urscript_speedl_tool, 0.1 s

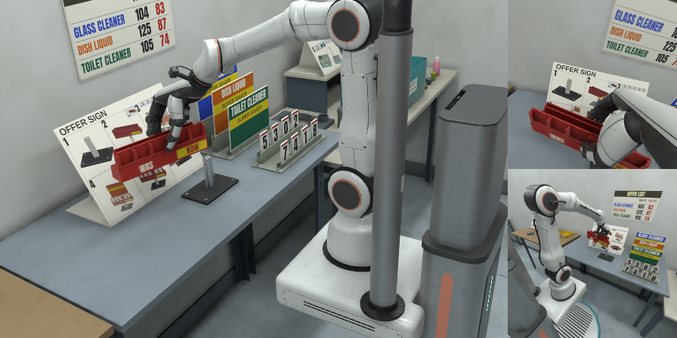R -287 584 1341, -28 93 -22, -66 -2 75, 38, tips 22 37 176, 34 96 178, 9 96 177, -15 61 80, -31 60 72. Base. Camera 1626, -3 46 89, 100 7 0

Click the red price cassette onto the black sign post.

speedl(in_tool([-0.230, -0.010, -0.083, 0.07, 0.04, -0.25]), a=5)
rq_move(210)
set_thumb([0.000, 0.000, 0.000])
set_index([0.000, 0.000, 0.000])
set_middle([0.000, 0.000, 0.000])
set_ring([0.000, 0.000, 0.000])
set_little([0.000, 0.000, 0.000])
set_base([0.000, 0.000, 0.00])
